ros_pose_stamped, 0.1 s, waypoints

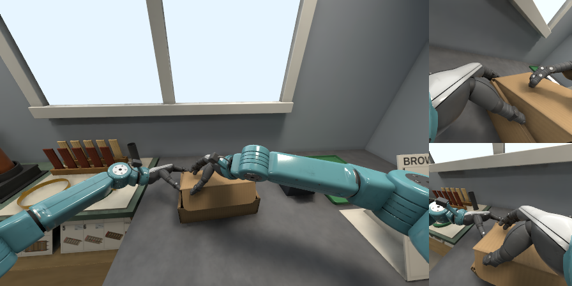R 569 68 931, -9 71 -70, 99 13 0, 80, tips 16 -3 124, 21 92 126, 4 91 125. L 631 113 866, -26 -90 -36, -96 23 13, 96, tips 26 11 123, 21 -105 124, 4 -106 125. Base. Head 0 29. Camera 214 -1 1258, 88 0 -48, 0 -100 0
right_pose: {position: {x: 0.5690, y: 0.0683, z: 0.9313}, orientation: {x: -0.609, y: -0.693, z: -0.255, w: 0.289}}
right_gripper: {position: 0.0800}
right_thumb: {thumb_x: 0.0155, thumb_y: -0.0035, thumb_z: 0.1237}
right_index: {index_x: 0.0213, index_y: 0.0916, index_z: 0.1259}
right_middle: {middle_x: 0.0038, middle_y: 0.0914, middle_z: 0.1254}
left_pose: {position: {x: 0.6312, y: 0.1132, z: 0.8661}, orientation: {x: 0.540, y: -0.622, z: 0.306, w: 0.477}}
left_gripper: {position: 0.0960}
left_thumb: {thumb_x: 0.0264, thumb_y: 0.0113, thumb_z: 0.1234}
left_index: {index_x: 0.0210, index_y: -0.1053, index_z: 0.1244}
left_middle: {middle_x: 0.0043, middle_y: -0.1056, middle_z: 0.1250}
base: {forward: 0.0000, left: 0.0000, turn_left: 0.000}
head: {pan: 0.002, tilt: 0.499}

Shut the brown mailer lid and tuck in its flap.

right_pose: {position: {x: 0.5770, y: 0.0683, z: 0.9313}, orientation: {x: -0.612, y: -0.692, z: -0.257, w: 0.283}}
right_gripper: {position: 0.0650}
right_thumb: {thumb_x: 0.0105, thumb_y: 0.0170, thumb_z: 0.1232}
right_index: {index_x: 0.0213, index_y: 0.0918, index_z: 0.1259}
right_middle: {middle_x: 0.0038, middle_y: 0.0916, middle_z: 0.1254}
left_pose: {position: {x: 0.6283, y: 0.1112, z: 0.8529}, orientation: {x: 0.536, y: -0.630, z: 0.311, w: 0.467}}
left_thumb: {thumb_x: -0.0050, thumb_y: 0.0085, thumb_z: 0.1203}
left_index: {index_x: 0.0209, index_y: -0.1053, index_z: 0.1245}
left_middle: {middle_x: 0.0044, middle_y: -0.1058, middle_z: 0.1259}
base: {forward: 0.0001, left: -0.0007, turn_left: 0.000}
head: {pan: 0.011, tilt: 0.500}
